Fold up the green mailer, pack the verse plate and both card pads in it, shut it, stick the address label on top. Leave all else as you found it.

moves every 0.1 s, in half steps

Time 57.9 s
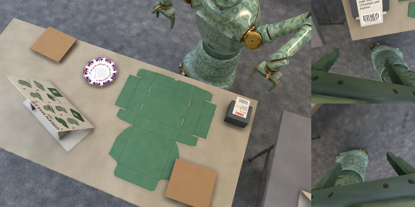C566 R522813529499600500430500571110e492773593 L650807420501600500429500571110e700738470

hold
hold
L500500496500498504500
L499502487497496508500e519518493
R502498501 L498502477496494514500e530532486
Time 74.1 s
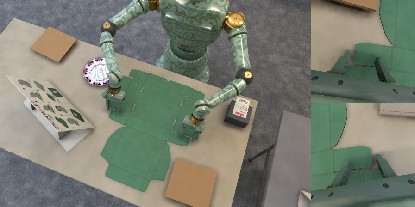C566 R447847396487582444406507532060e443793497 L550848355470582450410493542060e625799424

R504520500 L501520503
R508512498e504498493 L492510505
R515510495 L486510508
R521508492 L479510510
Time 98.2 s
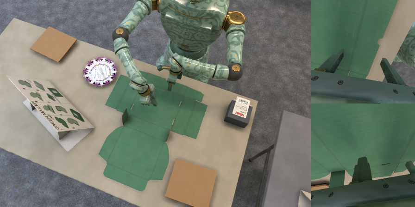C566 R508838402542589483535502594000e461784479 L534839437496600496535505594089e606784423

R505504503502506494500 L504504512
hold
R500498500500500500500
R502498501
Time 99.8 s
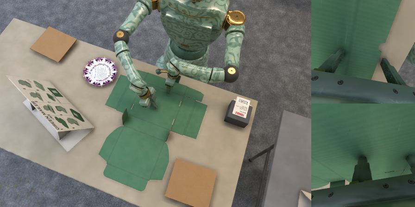C566 R508849402544588481539501592000e461791480 L532851437498600496539504592089e604793424

L489506472
hold
L494506484
hold
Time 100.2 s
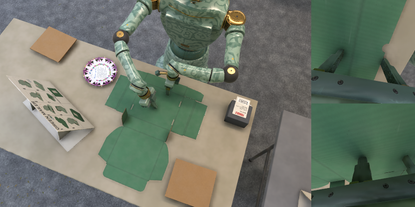C566 R508849402543588480539502592000e461791480 L532851435499600497539504592090e604793424

hold
L494498487
L494490487
R502524504 L494482487
L494476487
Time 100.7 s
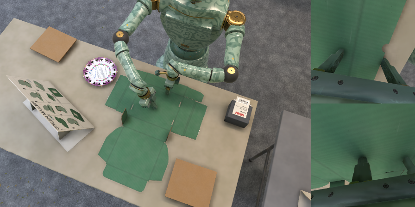C566 R508849402543588480539501592000e461791480 L532849435499600497539503592091e603792424

L494474484
L492474483
L492482486
hold
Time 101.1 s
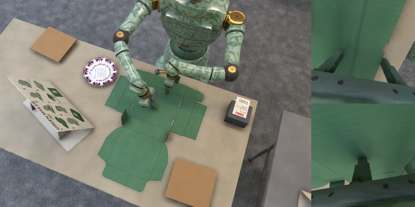C566 R508849402543588480539502592000e461791480 L531846434499600497539503592091e603789423

hold
L502512508
L509524523
L508524521
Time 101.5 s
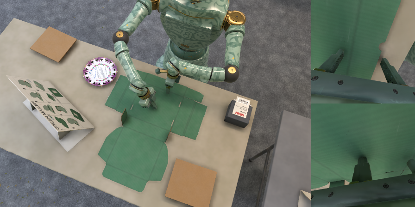C566 R508849402544588480539501592000e461791480 L532849437498600496539505592089e604790423

L505518508
L500516500
L498514496
L492506486
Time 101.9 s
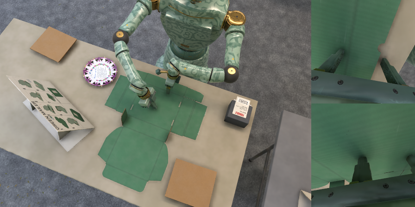C566 R508849402543588480539501592000e461791480 L532851437498600496539504592090e604792424

L490502475
L491490477497500501500
L494474487494500501500
L494458484487500506500e502478497
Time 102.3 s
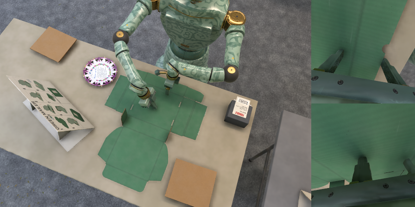C566 R508849402543588480539502592000e461791480 L531848434498600495539506592091e603790424

L491452477480498509500
L484450462476498511500
L478450448473498513473
L479462444474498512500
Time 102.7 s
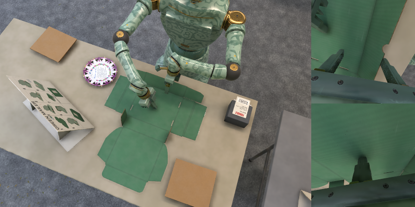C566 R508849402543588480539502592000e461791480 L529838428491597479538522590073e604785423

L479480444477498509460
L483500456481500507467
L484518462481500507480
L485534460487498506500
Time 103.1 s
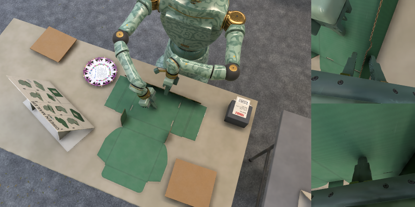C566 R508849402543588480539502592000e461791480 L525838420487594468537535586030e604786423

L485546460493498503500
L488546466
L492542476497500501500
L494544480
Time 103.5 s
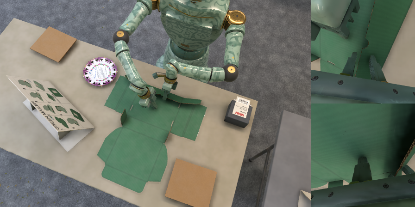C566 R508849402543588480539502592000e461791480 L523843415486593466536537586030e603790424

hold
L502518494
L506492509
L511470524
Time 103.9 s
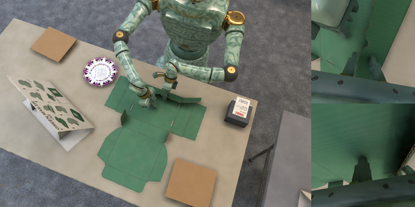C566 R508849402544588480539501592000e461791480 L524842417486593466536537586030e603790423

L515454536
L516448538
L515452536
L510470521
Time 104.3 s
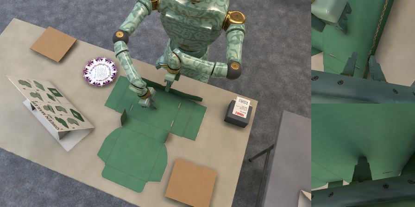C566 R508849402544588481539501592000e461791480 L527832425486593465536538586030e604782423

L505488508
hold
hold
hold
